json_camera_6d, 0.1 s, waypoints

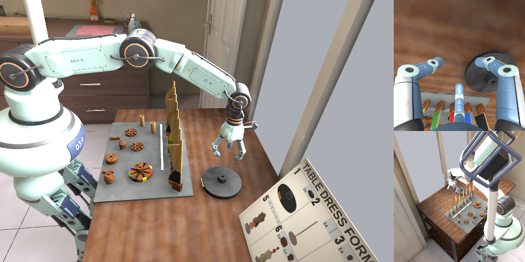R 125 84 968, -7 79 60, -25 57 -78, 68, tips 0 -43 146, 37 21 146, -36 21 146. Base. Camera 717, 7 -79 -61
{"arm": {"position": [0.125, 0.084, 0.968], "rotation": [0.966, 0.203, -0.162, -0.252, 0.573, -0.780], "gripper": 0.068, "thumb": [0.000, -0.043, 0.146], "index": [0.037, 0.021, 0.146], "middle": [-0.036, 0.021, 0.146]}, "base": [0.000, 0.000, 0.000]}

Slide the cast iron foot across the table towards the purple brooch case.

{"arm": {"position": [0.124, 0.088, 0.970], "rotation": [0.964, 0.208, -0.168, -0.259, 0.573, -0.778], "gripper": 0.068, "thumb": [0.000, -0.042, 0.146], "index": [0.036, 0.021, 0.146], "middle": [-0.036, 0.021, 0.146]}, "base": [0.000, 0.000, -0.001]}
